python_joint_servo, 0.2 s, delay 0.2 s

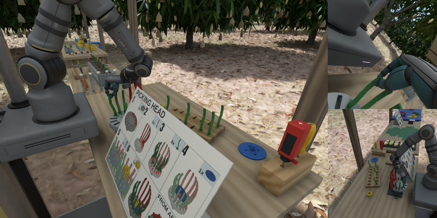R joints 38 24 27 126 27 79 -151, 266 59 180, -22 28 -93, -55 75 36, 0, tips 13 33 104, 13 49 106, 6 37 54. Torso joints 591. Base. Camera 119 -674 479, 44 77 -46, 87 -49 0
arm.servo_j([0.657, 0.425, 0.480, 2.199, 0.467, 1.380, -2.630])
arm.gripper.move(0.000)
arm.move_thumb(0.013, 0.033, 0.104)
arm.move_index(0.013, 0.049, 0.106)
arm.move_middle(0.006, 0.037, 0.054)
torso.move(0.591)
base.move(0.000, 0.000, 0.000)

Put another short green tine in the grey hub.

arm.servo_j([0.663, 0.407, 0.481, 2.193, 0.468, 1.403, -2.626])
arm.move_thumb(0.013, 0.031, 0.105)
arm.move_index(0.013, 0.052, 0.106)
